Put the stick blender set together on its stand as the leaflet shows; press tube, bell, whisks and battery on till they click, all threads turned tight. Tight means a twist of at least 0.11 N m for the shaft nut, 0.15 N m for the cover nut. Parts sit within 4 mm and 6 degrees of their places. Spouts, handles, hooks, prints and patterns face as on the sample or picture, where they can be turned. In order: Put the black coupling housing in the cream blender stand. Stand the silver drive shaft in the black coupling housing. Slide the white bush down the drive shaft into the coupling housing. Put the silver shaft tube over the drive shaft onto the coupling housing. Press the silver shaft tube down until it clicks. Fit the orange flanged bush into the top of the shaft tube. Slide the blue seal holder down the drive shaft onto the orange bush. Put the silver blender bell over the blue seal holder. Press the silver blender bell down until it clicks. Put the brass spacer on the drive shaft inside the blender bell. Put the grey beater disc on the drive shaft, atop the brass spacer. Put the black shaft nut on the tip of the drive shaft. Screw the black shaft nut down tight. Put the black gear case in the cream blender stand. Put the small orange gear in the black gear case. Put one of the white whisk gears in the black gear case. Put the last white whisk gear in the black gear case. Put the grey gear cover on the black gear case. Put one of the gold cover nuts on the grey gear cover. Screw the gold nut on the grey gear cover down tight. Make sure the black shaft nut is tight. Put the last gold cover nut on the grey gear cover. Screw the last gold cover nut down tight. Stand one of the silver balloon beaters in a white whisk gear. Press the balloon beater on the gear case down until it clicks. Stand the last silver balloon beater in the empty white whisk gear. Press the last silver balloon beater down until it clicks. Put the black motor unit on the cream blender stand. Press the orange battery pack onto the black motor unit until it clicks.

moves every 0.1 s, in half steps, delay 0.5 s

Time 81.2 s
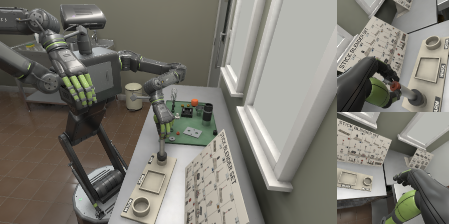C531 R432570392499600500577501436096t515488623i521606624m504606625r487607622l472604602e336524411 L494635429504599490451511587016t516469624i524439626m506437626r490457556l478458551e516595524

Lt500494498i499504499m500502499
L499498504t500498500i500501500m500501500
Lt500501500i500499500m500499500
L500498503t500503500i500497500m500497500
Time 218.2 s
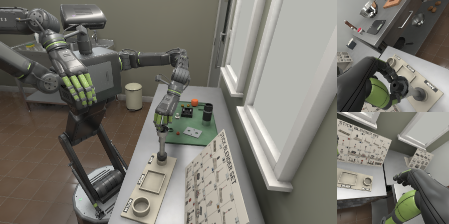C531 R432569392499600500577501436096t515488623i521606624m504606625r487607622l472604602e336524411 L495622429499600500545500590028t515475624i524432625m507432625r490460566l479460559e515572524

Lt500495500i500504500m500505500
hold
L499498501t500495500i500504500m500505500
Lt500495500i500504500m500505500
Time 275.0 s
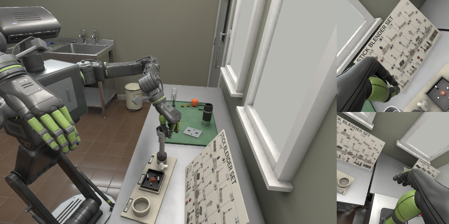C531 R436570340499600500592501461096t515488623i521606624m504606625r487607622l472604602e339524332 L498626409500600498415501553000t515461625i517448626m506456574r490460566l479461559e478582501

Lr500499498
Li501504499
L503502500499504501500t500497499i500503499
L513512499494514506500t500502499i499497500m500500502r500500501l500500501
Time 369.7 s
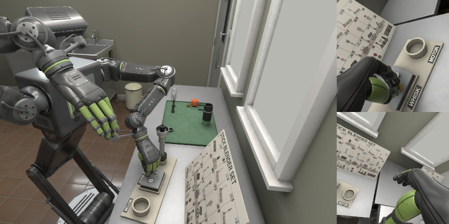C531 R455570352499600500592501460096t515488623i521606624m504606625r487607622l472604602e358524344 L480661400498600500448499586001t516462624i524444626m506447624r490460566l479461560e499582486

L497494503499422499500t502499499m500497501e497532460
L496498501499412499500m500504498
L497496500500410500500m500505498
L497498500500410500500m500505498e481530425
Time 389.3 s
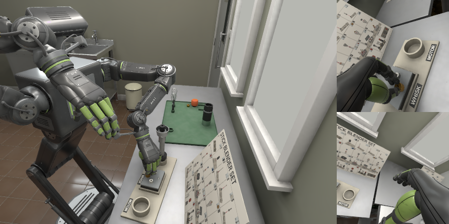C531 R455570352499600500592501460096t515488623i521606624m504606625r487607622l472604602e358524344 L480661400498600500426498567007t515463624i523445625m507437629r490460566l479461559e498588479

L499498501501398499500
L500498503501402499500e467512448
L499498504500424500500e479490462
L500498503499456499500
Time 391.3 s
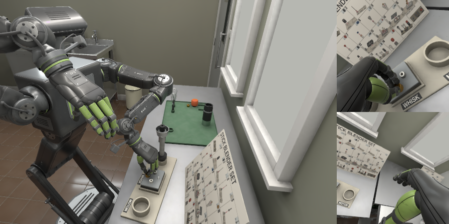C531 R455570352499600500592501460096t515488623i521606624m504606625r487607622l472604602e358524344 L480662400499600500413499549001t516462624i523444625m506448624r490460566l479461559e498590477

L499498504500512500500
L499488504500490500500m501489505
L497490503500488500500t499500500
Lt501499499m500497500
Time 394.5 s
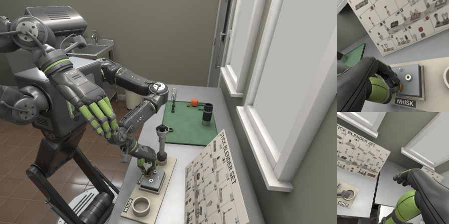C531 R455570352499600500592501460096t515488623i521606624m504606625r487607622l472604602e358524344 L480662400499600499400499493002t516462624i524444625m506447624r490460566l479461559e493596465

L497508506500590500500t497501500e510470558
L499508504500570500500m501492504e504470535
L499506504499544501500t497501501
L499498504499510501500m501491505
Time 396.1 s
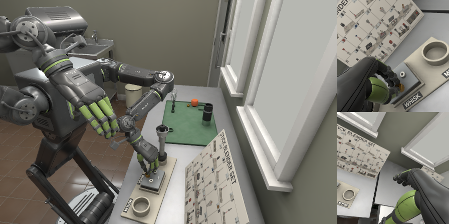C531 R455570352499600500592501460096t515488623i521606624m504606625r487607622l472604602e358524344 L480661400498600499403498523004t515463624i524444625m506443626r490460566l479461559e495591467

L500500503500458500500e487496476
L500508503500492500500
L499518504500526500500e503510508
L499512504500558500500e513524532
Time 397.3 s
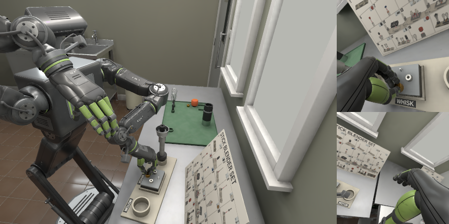C531 R455569352499600500592501460096t515488623i521606624m504606625r487607622l472604602e358524344 L480662400499600499400499492002t516462624i524444626m506446624r490460566l479461559e493597465

L497508506500592500500t498501500e510466561
L499508504500570500500m501493504
L499506504499542501500t498502500
L499496504500514500500m501492504
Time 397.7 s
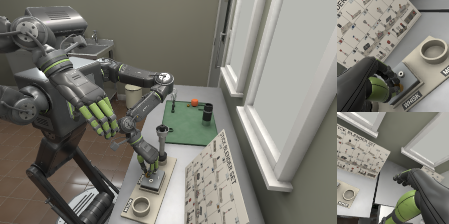C531 R455569352499600500592501460096t515488623i521606624m504606625r487607622l472604602e358524344 L480662400499600500418499558001t516461625i524444626m506447624r490460566l479461559e498589480

L499488504500490500500
L497488503500488500500t500501500m501492503
Lt501500500m500500499
Lt501499500m500504498
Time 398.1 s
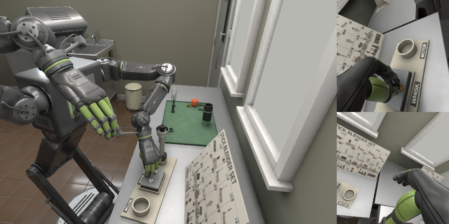C531 R455570352499600500592501460096t515488623i521606624m504606625r487607622l472604602e358524344 L480662400498600500463500593001t515461625i524444625m506446624r490460566l479461559e499582488

Lm499505498
L500498503499498499500
L501498501499484499500m500502499
L500500500499468501500
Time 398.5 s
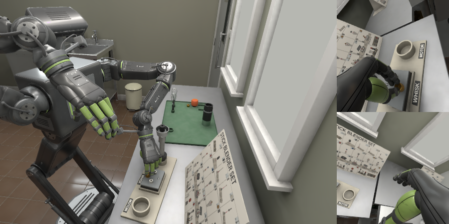C531 R455570352499600500592501460096t515488623i521606624m504606625r487607622l472604602e357524344 L480661400498600500460499592007t514463625i524444625m507438628r490460566l479461559e499582488

L499500499499444501500e496524465
L499500501500422500500
L497498500500412500500e487530431
L497498500500410500500
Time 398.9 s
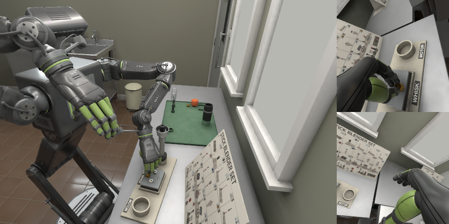C531 R455570352499600500592501460096t515488623i521606624m504606625r487607622l472604602e357524344 L480660400499600500458500591003t515462625i524444625m506443626r490460566l479461559e499583488

L499498501501410499500e476532422
L497500503501410499500
L499500501500410500500e470532434
L499498501500410500500e470522439
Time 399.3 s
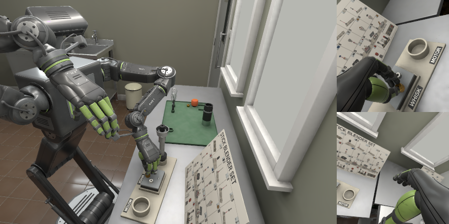C531 R455570352499600500592501460096t515488623i521606624m504606625r487607622l472604602e357524344 L480661400498600499422499562003t515462625i524444625m507444625r490460566l479461559e498589478

L500498503500410500500
L499498501500414500500e470518451
L499498501501434501500e479496462
L500498503500458500500e487486473
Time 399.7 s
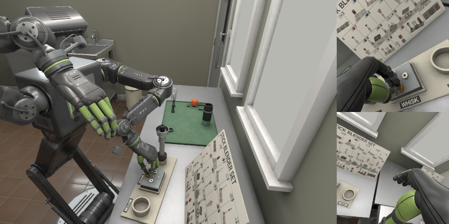C531 R455570352499600500592501460096t515488623i521606624m504606625r487607622l472604602e358524344 L480661400499600499400499499003t515462625i524444625m507444625r490460566l479461559e492597463

L499508504500492500500
L499518504500526500500e503512508
L499512504500560500500e514512528
L499508501500586500500e526486540
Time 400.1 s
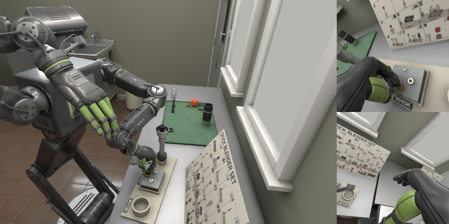C531 R455570352499600500592501460096t515488623i521606624m504606625r487607622l472604602e358524344 L480661399499600499421499439003t515462625i524444625m507444625r490460566l479461559e486599453

L499508501500598500500m500498502e531466548
L499508504500600500500e533472561
L499508504500600500500t499501500m500496503
L499508504500600500500
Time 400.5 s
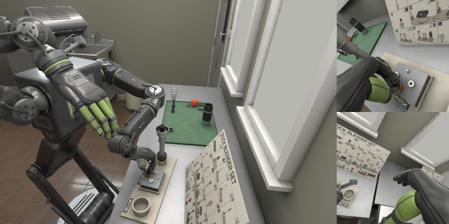C531 R455570352499600500592501460096t515488623i521606624m504606625r487607622l472604602e358524344 L480662400499600500419499441002t515462625i524444625m506445624r490460566l479461559e488599455

L500508506500600500500m500495503e524468578
L500508506501602499500m501494503e519466575
L500508506501600499500t498501500m501493504e513466566
L500508506500594500500m501492504e507466555
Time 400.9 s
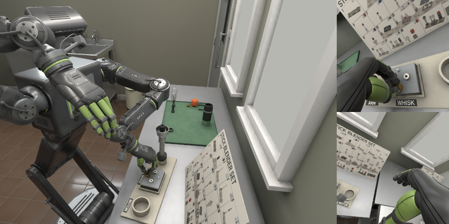C531 R455570352499600500592501460096t515488623i521606624m504606625r487607622l472604602e358524344 L480662399499600499400499508001t516461624i524444625m506447624r490460566l479461559e495592467

L500508506500572500500e503472534
L500506506500544500500m501491504e500478514
L501498504500510500500m501490504
L500490503500476500500m501490505
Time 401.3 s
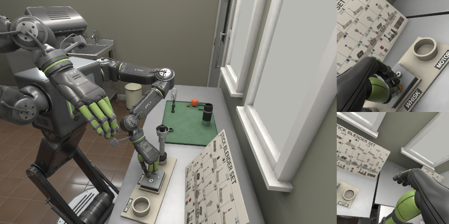C531 R455569352499600500592501460096t515488623i521606624m504606625r487607622l472604602e358524344 L480662400499600500432499573001t516462624i524445625m506447624r490460566l479461559e499584483

L499490501500442500500
L497494503500416500500t501500500m500499501e497534455
L497496503499404499500m499505497
L497496500499402499500m499506497e484534425
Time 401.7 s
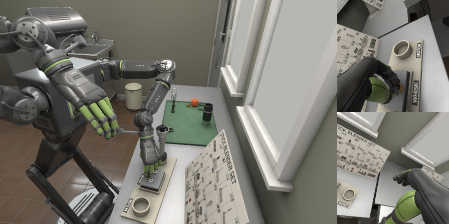C531 R455569352499600500592501460096t515488623i521606624m504606625r487607622l472604602e358524344 L480662400498600500469499595001t515462624i524444625m506446624r490460566l479461559e499578487

L497498500499404499500
L499496501500404500500m500502499e473530422
L499498501500402500500e470524425
L499498501501402499500
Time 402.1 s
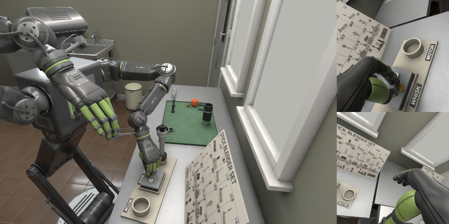C531 R455570352499600500592501460096t515488623i521606624m504606625r487607622l472604602e357524344 L480661400498600500429498570006t514462624i524444625m507438628r490460566l479461559e498585479

L499498501501404499500
L499498501500410500500
L499498504500430500500e476518465
L500500503500456500500e486496475
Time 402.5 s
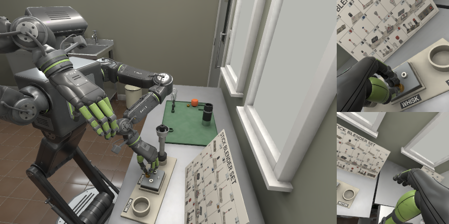C531 R455570352499600500592501460096t515488623i521606624m504606625r487607622l472604602e358524344 L480661400498600499400498504003t515462624i524444625m506443626r490460566l479461559e493592463

L500508503500492500500
L497516503500526500500e503510508
L499512504500560500500e513524532
L497510503500586500500e524508547
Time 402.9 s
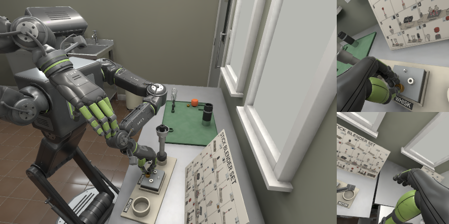C531 R455570352499600500592501460096t515488623i521606624m504606625r487607622l472604602e358524344 L480661399499600499421499439003t515462624i524444625m506444625r490460566l479461559e486600453

L499508501500598500500
L499508501500600500500m500498502
L497508503500600500500t498500501e533464566
L499508504501600501500m501497503e530462572
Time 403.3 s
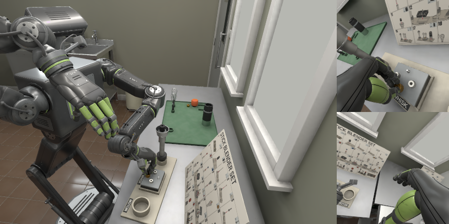C531 R455569352499600500592501460096t515488623i521606624m504606625r487607622l472604602e358524344 L480662400499600500419499441002t516462624i524444625m506445624r490460566l479461559e487601455

L499508504501600501500m501496503e524464575
L497508506500600500500e520468579
L497510506500602500500t498501500m500495503e514470573
L499510507500596500500e507462555
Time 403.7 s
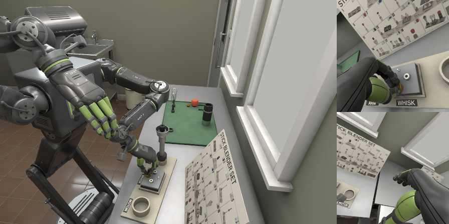C531 R455569352499600500592501460096t515488623i521606624m504606625r487607622l472604602e358524344 L480662400499600499400499508002t516462624i524444626m506446624r490460566l479461559e494594468

Re500498500 L500508506500572500500m501494504e503468534
L500506506500544500500t497502500m501493504e501480518
L499496504499514501500m501492504
L499488504499490501500m501491504
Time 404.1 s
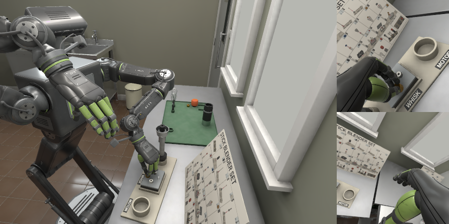C531 R455570352499600500592501460096t515488623i521606624m504606625r487607622l472604602e358524344 L480662400499600500431499573001t516461625i524444625m506447624r490460566l479461559e499586483

L499488501499488499500m501491504
Lt501500500m500499500
L497496503500500500500m499504498
Lm499505497
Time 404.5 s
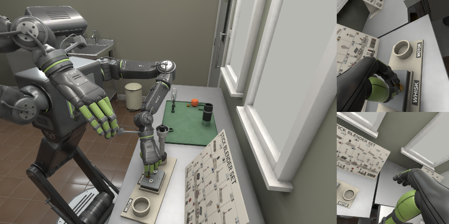C531 R455570352499600500592501460096t515488623i521606624m504606625r487607622l472604602e358524344 L480662400498600500470499595001t515461624i524444626m506447624r490460566l479461559e499580488

hold
L500498503500498500500m500502499
L500500503500484500500
L497502503500468500500
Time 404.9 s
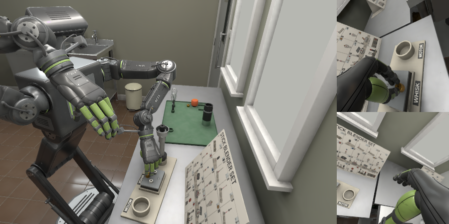C531 R455570352499600500592501460096t515488623i521606624m504606625r487607622l472604602e357524344 L480661400499600500464500593006t514463625i524444625m507439628r490460566l479461559e499580488

L496500501500444500500e496528467
L497498500500422500500e491530443
L497498500499412499500
L499498501500410500500e481530425
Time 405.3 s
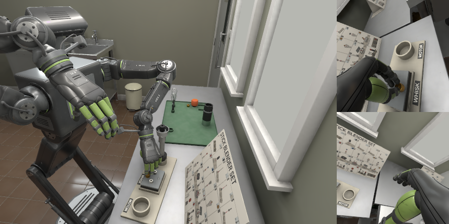C531 R455570352499600500592501460096t515488623i521606624m504606625r487607622l472604602e357524344 L480660400498600500462499592004t514463625i524444625m506444625r490460566l479461559e499581488

L500498500500408500500
L500498500501410499500
L500500503501412499500e471536435
L499498504501410499500e469522435
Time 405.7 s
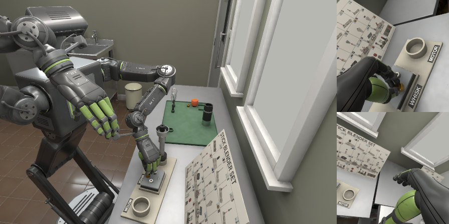C531 R455570352499600500592501460096t515488623i521606624m504606625r487607622l472604602e357524344 L480661400498600500424499565003t514463625i524444625m506444625r490460566l479461559e498588478

L497498503500410500500
L499498501500416500500
L500500503500434500500e477516466
L500500503500458500500e487490473
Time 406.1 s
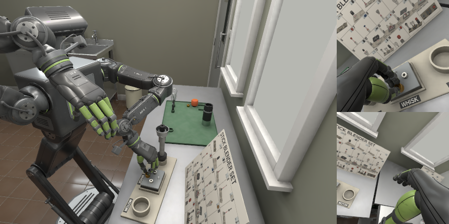C531 R455570352499600500592501460096t515488623i521606624m504606625r487607622l472604602e358524344 L480661400499600499400499503003t514463625i524444625m506444625r490460566l479461559e493595464

L499508501500492500500
L499516501500524500500e503510508
L499512504500558500500e513522532
L497510503499584501500t500499500e524510549
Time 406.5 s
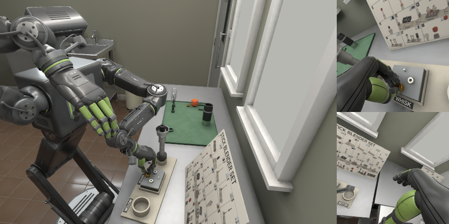C531 R455570352499600500592501460096t515488623i521606624m504606625r487607622l472604602e358524344 L480661400499600500419499442003t514463625i524444625m506444625r490460566l479461559e487600454

L499510504500594500500m500497502
L499510504501598501500
L499510504501596501500m501495503e531468565
L500510506500596500500t497502500m501494503e530464572
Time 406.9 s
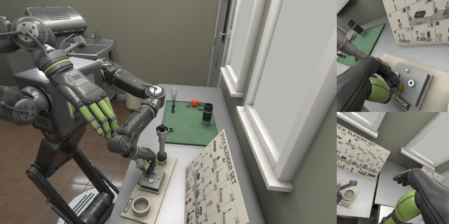C531 R455569352499600500592501460096t515488623i521606624m504606625r487607622l472604602e358524344 L480662400500600500418500443003t515463625i524444625m506446624r490460566l479461559e488601456

L500510508500596500500e524468575
L500510508501596499500t496503500m501492504e520470576
L501508507501598499500t495503500e514468571
L503508506500594500500m501490505e510462558
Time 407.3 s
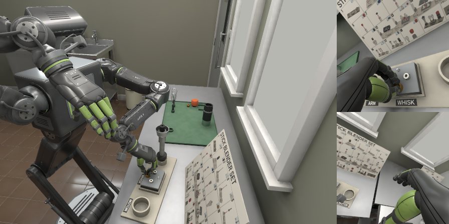C531 R455570352499600500592501460096t515488623i521606624m504606625r487607622l472604602e358524344 L480662399499600499400499509000t517460624i524444626m506448623r490460566l479461559e494595468

L503508506500572500500t495503501m501489506
L504506507500542500500t494503501m501488506
L504498504500508500500t494504501m501487506
L504490504500476500500i500501499m501486506
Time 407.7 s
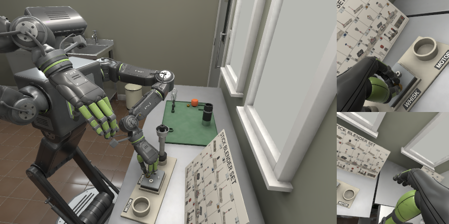C531 R455569352499600500592501460096t515488623i521606624m504606625r487607622l472604602e358524344 L479662399498600500430499571000t517461624i524444626m506449623r490460566l479461559e499587483

L500492503500444500500t501500500
L499496501499420499500t503498500e494536455
L496496501499410499500t504498500i500499501m499505498
L494496500499406499500m499508497e484530425
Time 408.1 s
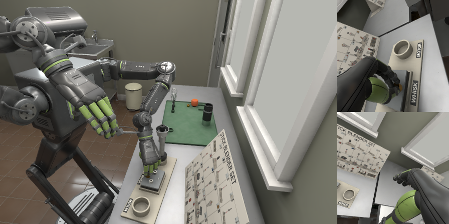C531 R455569352499600500592501460096t515488623i521606624m504606625r487607622l472604602e358524344 L479662400498600500466499594002t513463624i524444626m506447624r490460566l479461559e499581488

L496498501500406500500m499508497
L497498500501406499500e474522421
L499498501501406499500m500502499
L499498501501408499500e469526435
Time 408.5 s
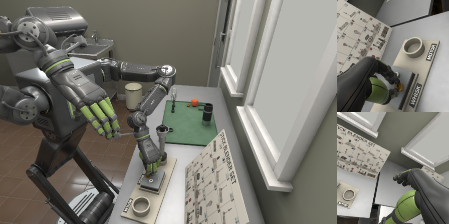C531 R455570352499600500592501460096t515488623i521606624m504606625r487607622l472604602e358524344 L480661400498600500428498569008t513463625i524445625m507435629r490460566l479461559e498588480

L499498501500408500500
L499496501500410500500
L499498504501430499500e476516465
L500500503501458499500e487490476
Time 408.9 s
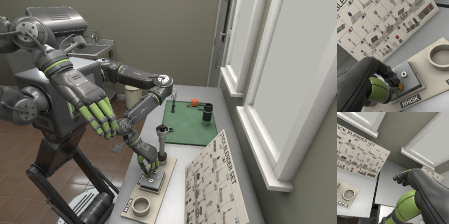C531 R455569352499600500592501460096t515488623i521606624m504606625r487607622l472604602e358524344 L480661400498600499400498505004t515463625i524444626m506443626r490460566l479461559e493594464

L500512503499494499500
L499524504500526500500e503516511
L497522503499558501500e511532534
L497520503500582503500e521518547
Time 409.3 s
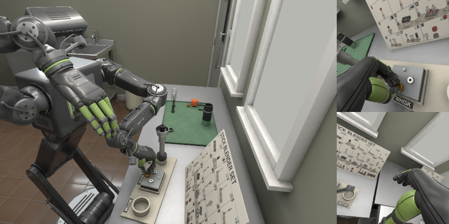C531 R455570352499600500592501460096t515488623i521606624m504606625r487607622l472604602e358524344 L480661400498600500419498442004t515463625i524444626m506444626r490460566l479461559e487600454

L497520503501594501500t498500500e530488552
L499518504501598501500i500501499m501496503e533470558
L500518506501598501500t495501500e531468565
L499518507501598501500m501493504e529468571
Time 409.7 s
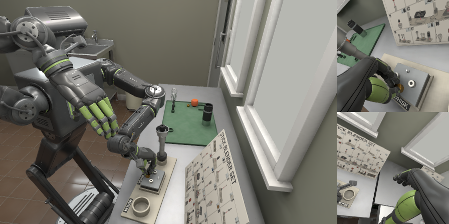C531 R455569352499600500592501460096t515488623i521606624m504606625r487607622l472604602e358524344 L480662400500600500417500444002t516462624i524444626m506446624r490460566l479461559e488601456

L500516508501596499500t494503501m501491506e526472576
L501516510501598499500t493503501m501488506e520474576
L504516510501598499500t492504501m501486507e516466572
L507516510500592500500t491506501m501484507e510462558
